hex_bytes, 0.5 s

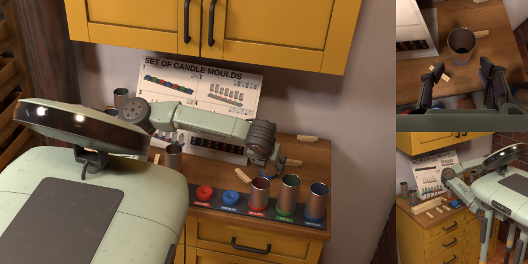R 237 929 1088, 22 82 53, 92 0 -39, 74. Camera 1017, 2 60 80, 100 -3 0

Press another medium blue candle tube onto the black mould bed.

9927FD9A07FD8017EC61A
